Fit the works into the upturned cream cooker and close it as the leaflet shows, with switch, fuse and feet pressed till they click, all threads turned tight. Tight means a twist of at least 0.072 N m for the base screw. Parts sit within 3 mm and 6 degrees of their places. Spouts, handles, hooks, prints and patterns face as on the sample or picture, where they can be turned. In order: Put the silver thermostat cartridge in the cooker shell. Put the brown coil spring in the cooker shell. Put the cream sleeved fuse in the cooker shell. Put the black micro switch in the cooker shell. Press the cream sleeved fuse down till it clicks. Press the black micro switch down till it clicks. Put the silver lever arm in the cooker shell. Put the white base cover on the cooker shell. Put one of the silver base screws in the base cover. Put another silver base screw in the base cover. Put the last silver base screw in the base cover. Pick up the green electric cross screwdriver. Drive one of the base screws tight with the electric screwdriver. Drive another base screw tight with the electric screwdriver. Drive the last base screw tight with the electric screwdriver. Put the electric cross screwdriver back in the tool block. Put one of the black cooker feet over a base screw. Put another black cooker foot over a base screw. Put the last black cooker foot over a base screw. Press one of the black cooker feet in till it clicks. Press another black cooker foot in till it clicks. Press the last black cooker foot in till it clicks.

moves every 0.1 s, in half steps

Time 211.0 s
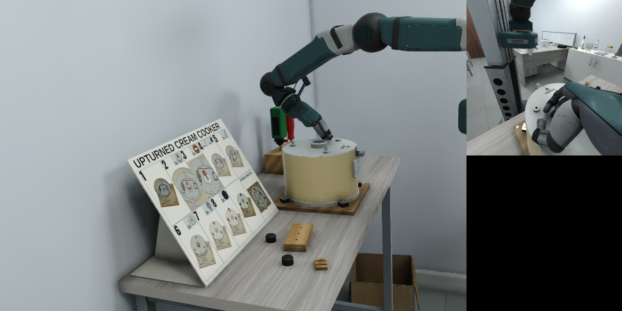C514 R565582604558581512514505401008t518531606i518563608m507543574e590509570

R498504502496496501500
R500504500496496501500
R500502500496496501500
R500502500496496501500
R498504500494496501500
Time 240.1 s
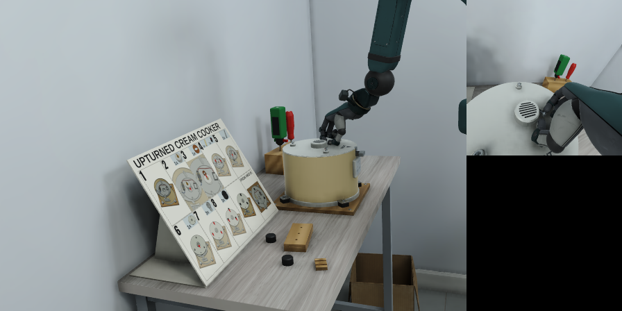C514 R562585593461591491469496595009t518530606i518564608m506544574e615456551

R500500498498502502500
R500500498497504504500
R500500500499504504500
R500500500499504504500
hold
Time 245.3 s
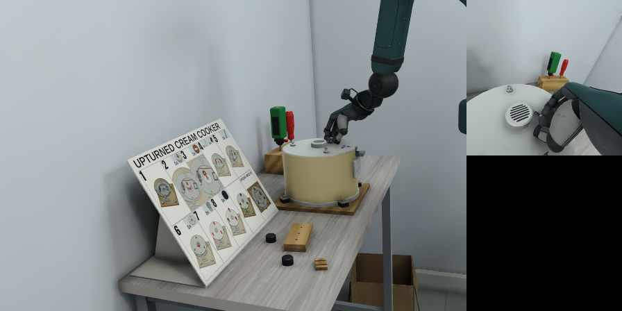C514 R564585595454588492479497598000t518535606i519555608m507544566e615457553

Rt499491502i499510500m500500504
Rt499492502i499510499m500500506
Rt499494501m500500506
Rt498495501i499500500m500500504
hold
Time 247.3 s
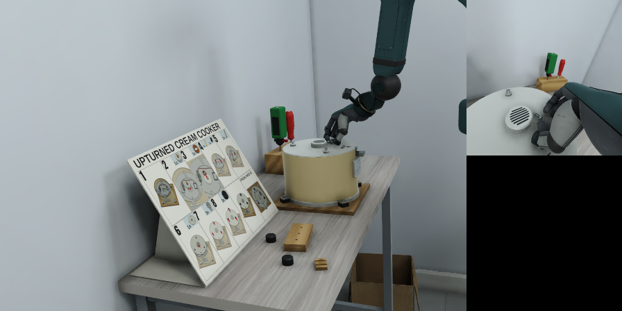C514 R563585595448585494484497599011t517528607i518563608m507543574e614458553

R498502502501504506500
R498502502501504506500
R498502500501504506500t501500500
R498502500499504508500
R498502502499504508500
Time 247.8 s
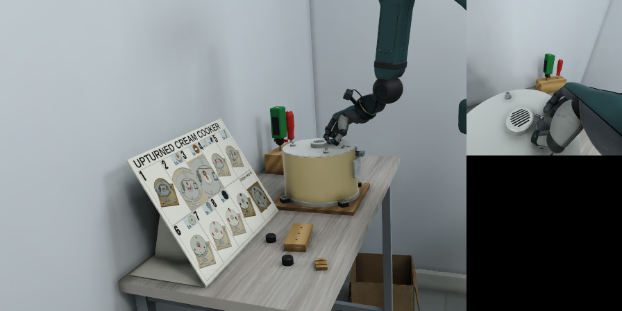C514 R562585595442581496488496599010t518528607i518563608m507543574e613459554

R500502502501504506500
R500500502501504506500
R500500502499504506500
R498502500499504506500t500501500
R498500500501504506500t500502500
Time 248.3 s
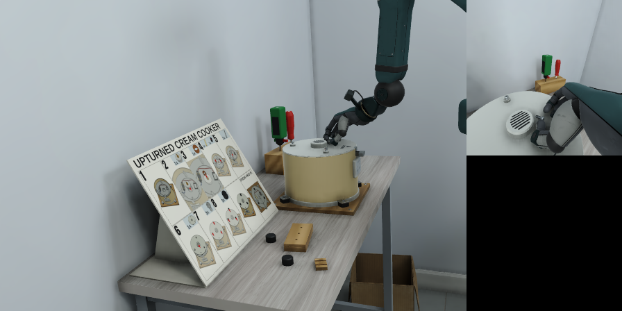C514 R562585596438578498491496600010t518528607i518563608m507543574e612460556

R500500500501502504500
hold
hold
R500502502t499501499
R498504502
R498504502
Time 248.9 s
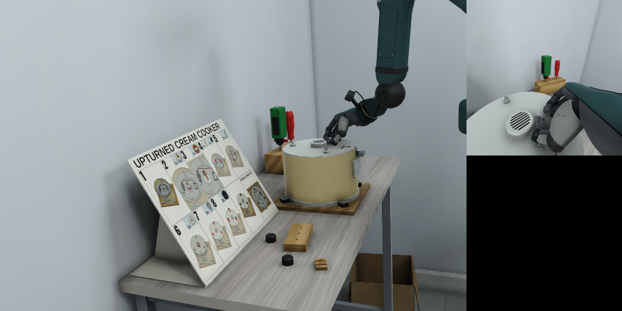C514 R562585596436577499492495600008t518531606i518563608m507543574e612461556

R500506502
Rt500504501i501495500
Rt499504501
Ri501495500
Ri500495500
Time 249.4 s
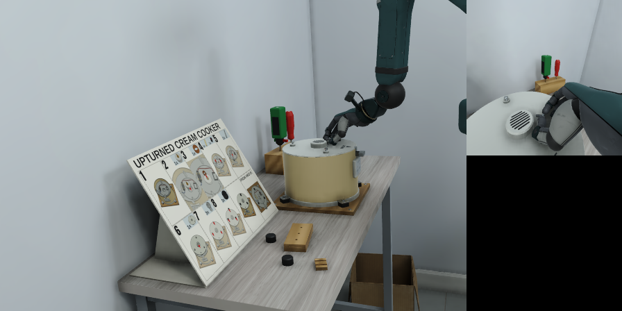C514 R562585596436577499492495600002t519534606i519559608m507543574e612461556

Rt498502501i500495500
Ri500495500
Rt499498500i500499499
Rt499500499i501498498m500500499
Rt499501499i501498498m500500497
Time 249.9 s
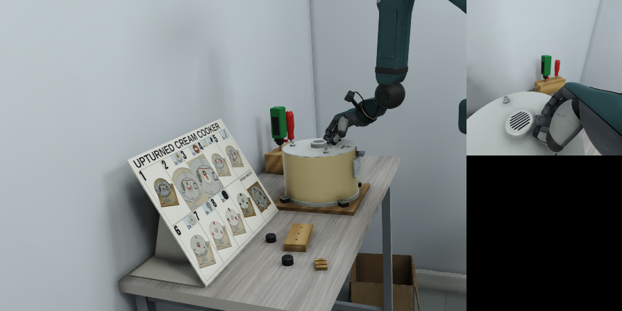C514 R562585596436577499492495600000t519535606i519555607m507544574e612462557

Rt499502499i501497499
Ri500497499m500500497
Rt499502499m500500497
Rt499503500i500497499m500500497
Rm500500497
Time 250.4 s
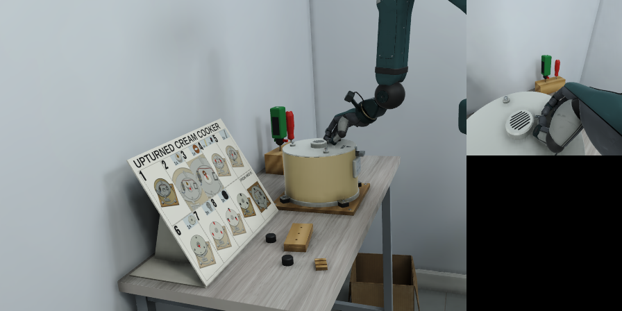C514 R562585596436577499492495600000t519535605i519554607m507544569e611462557

R500500500m500500497
R498496500
R498490500m500501498
R500486500
Rt500502499i500499499
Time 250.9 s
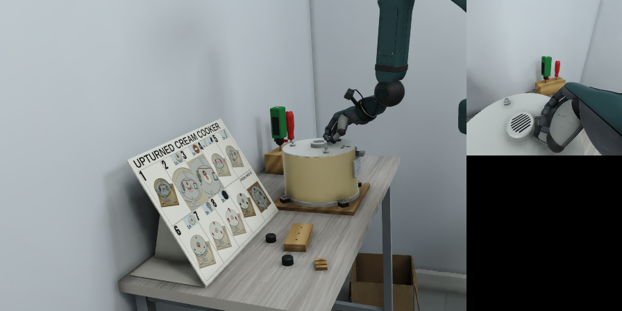C514 R562583596436577499492495600000t518535606i519554608m507545565e613460555

Rm500500501
Rm500499502
hold
hold
R500502500
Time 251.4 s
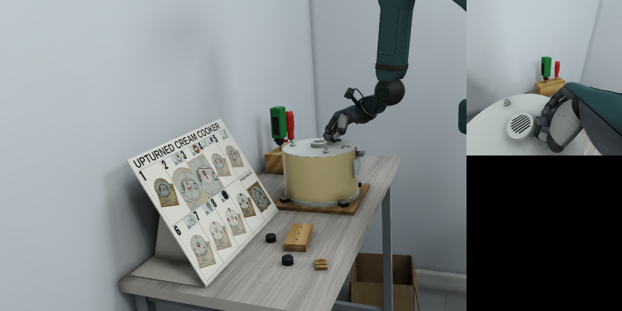C514 R562583596436577499492495600000t518536606i519555608m507544567e613460555

R500506500
R500508500
R500508500
hold
hold
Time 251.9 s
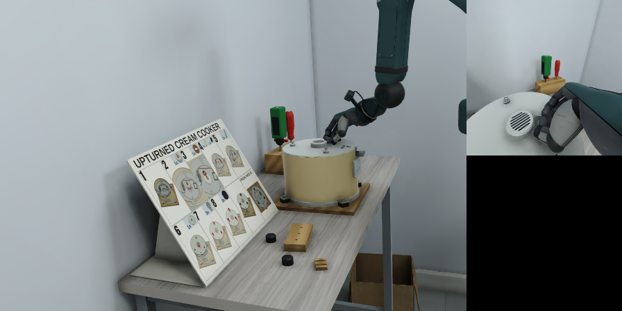C514 R562585596436577499492495600000t518536606i519555608m507544567e612461556

hold
R500494500
R500490500
R502490500501498496500
R502494500502494490500
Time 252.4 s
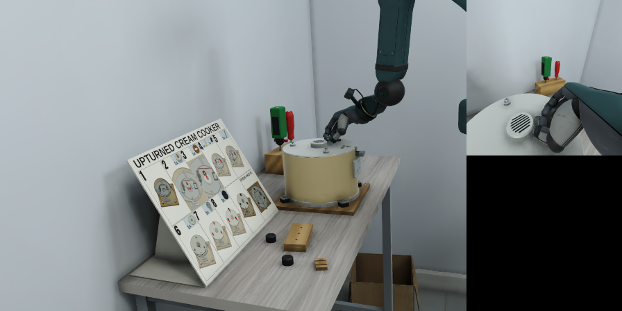C514 R562583596437578498492495600000t518536606i519555608m507544567e613460555

R502496502505490485500
R501496504505488483500
R503496505505488483500
R504496503505488483500
R502496502503488482500
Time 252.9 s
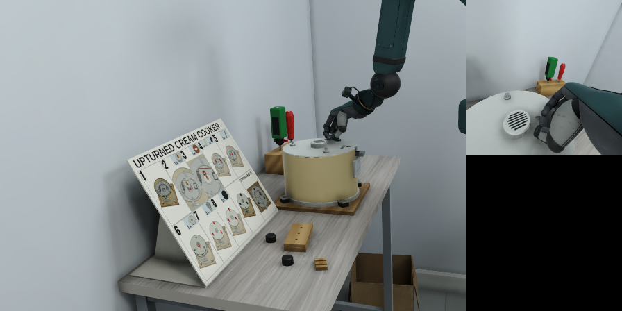C514 R563582597450587496480493598000t518536606i519555608m507544567e616457553

R502496502503486482500
R503496505505486483500
R503496505505486483500
R502496502503486484500
R502496502505486485500
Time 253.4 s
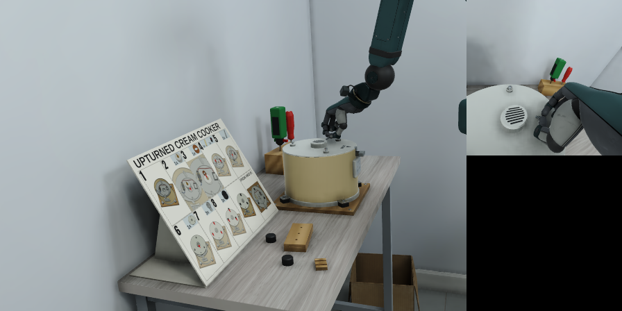C514 R564582598465594494467494594000t518536606i519555608m507544567e618454551

R504496503507484485500
R504498503509484485500
R502498502508484487500
R502498502508484487500
R502496502508484487500
